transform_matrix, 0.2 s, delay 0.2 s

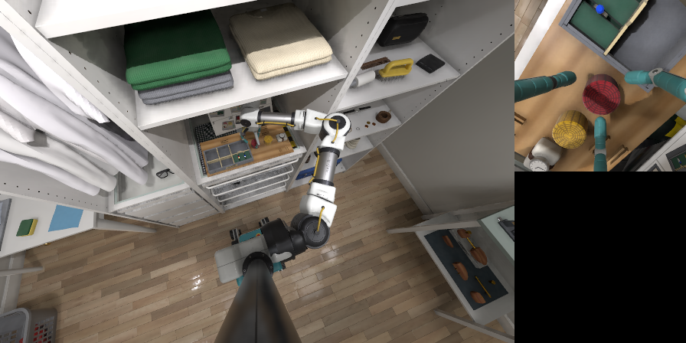R 585 -188 141, -2 -1 -100, 99 12 -2, 66, tips 0 -39 200, 34 20 199, -34 20 199. Base. Camera 41 -26 1028, 37 -12 -92, -33 -95 0
matrix: -0.121 0.992 -0.023 0.585 0.993 0.121 -0.015 -0.188 -0.012 -0.025 -1.000 0.141; gripper: 0.066; thumb: 0.000 -0.039 0.200; index: 0.034 0.020 0.199; middle: -0.034 0.020 0.199
base: 0.000 0.000 0.000

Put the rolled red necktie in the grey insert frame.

matrix: 0.018 1.000 -0.003 0.600 1.000 -0.018 -0.001 -0.205 -0.001 -0.003 -1.000 0.133; index: 0.035 0.020 0.200; middle: -0.035 0.019 0.200
